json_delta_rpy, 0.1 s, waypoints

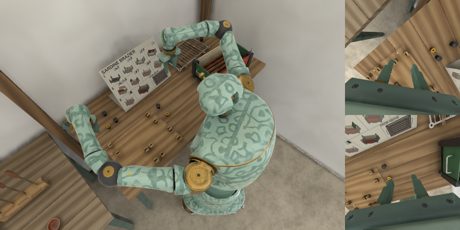R 480 -257 1069, 0 0 -100, -39 -92 0, 44. L 627 254 996, 0 0 -100, 41 -91 0, 44. Base. Camera 48 442 1912, 28 -44 -85, -88 -48 -4

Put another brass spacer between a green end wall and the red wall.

{"right": {"position": {"x": -1.1, "y": 0.2, "z": 0.6}, "rotation": {"roll": 0.3, "pitch": -0.3, "yaw": 0.5}}, "left": {"position": {"x": 0.5, "y": 0.1, "z": -0.5}, "rotation": {"roll": 0.4, "pitch": -0.6, "yaw": 0.0}}, "base": {"forward": 3.0, "left": 48.4, "turn_left": 13.8}}
